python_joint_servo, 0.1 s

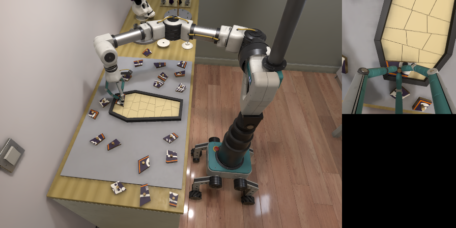R joints 96 17 -88 53 -91 92 147, 695 -46 47, 0 0 -100, 35 94 0, 12, tips 0 -12 198, 11 7 199, -10 6 198. Torso joints 289. Base. Camera 340 686 920, 6 -59 -80, -100 -10 -1
arm.servo_j([1.681, 0.293, -1.541, 0.930, -1.580, 1.608, 2.561])
arm.gripper.move(0.012)
arm.move_thumb(0.000, -0.012, 0.198)
arm.move_index(0.011, 0.007, 0.199)
arm.move_middle(-0.010, 0.006, 0.198)
torso.move(0.289)
base.move(0.000, 0.000, 0.000)

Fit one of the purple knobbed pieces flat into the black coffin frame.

arm.servo_j([1.699, 0.321, -1.535, 0.952, -1.571, 1.629, 2.529])
arm.gripper.move(0.022)
arm.move_thumb(0.000, -0.018, 0.199)
arm.move_index(0.016, 0.010, 0.199)
arm.move_middle(-0.016, 0.009, 0.199)
